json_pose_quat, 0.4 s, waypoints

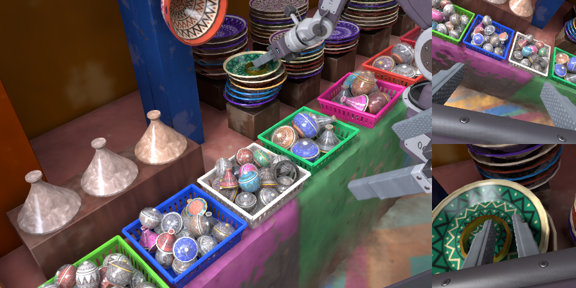R 205 -744 232, 39 -69 -60, -88 -47 -3, 26. L 368 17 453, 27 -68 -68, -86 -48 14, 110. Camera 668 335 790, -21 -78 -59, -94 32 -10
{"right": {"position": [0.205, -0.744, 0.232], "rotation": [0.218, 0.765, -0.466, 0.387], "gripper": 0.026}, "left": {"position": [0.368, 0.017, 0.453], "rotation": [0.253, 0.804, -0.441, 0.309], "gripper": 0.110}}

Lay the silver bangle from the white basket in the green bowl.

{"right": {"position": [0.206, -0.735, 0.259], "rotation": [0.219, 0.774, -0.445, 0.394]}, "left": {"position": [0.368, 0.016, 0.453]}}
